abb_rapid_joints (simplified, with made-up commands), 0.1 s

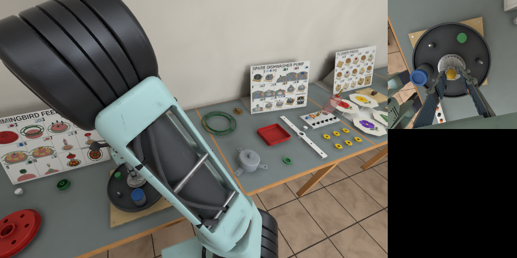R joints -53 29 -26 114 18 41 101, 404 227 140, 0 -1 -100, 100 9 0, 35. Torso joints 439. Base. Camera -3 110 727, 67 -22 -71, -31 -95 0
MoveAbsJ [-53.1,29.1,-26.1,114.2,18.4,41.2,100.8], v10, fine, tool0;
g_MoveTo 34.8;
Set_torso [439.0];
Set_base [0.0,0.0,0.0];

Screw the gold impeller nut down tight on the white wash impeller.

MoveAbsJ [-47.4,28.0,-19.4,114.2,13.8,40.6,78.7], v300, fine, tool0;
Set_base [0.0,0.2,0.0];
